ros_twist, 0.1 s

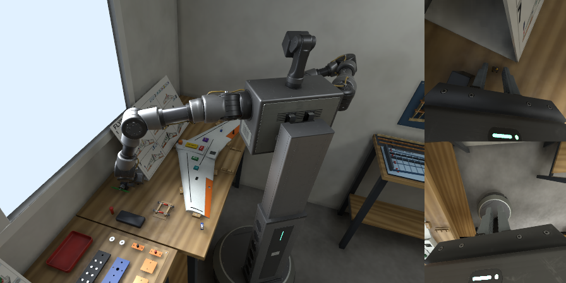R 403 -286 171, 0 0 -100, -37 -93 0, 12. L 225 678 23, 50 -17 -85, -33 -94 0, 32. Base. Camera -838 576 1116, 75 -21 -62, -24 -97 4

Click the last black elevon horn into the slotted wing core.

right_twist: {linear: {x: 0.000, y: 0.000, z: 0.000}, angular: {x: 0.00, y: 0.00, z: 0.00}}
right_gripper: {position: 0.012}
left_twist: {linear: {x: -0.007, y: -0.008, z: 0.003}, angular: {x: 0.00, y: 0.00, z: 0.00}}
left_gripper: {position: 0.000}
cmd_vel: {linear: {x: 0.000, y: 0.000}, angular: {z: 0.00}}
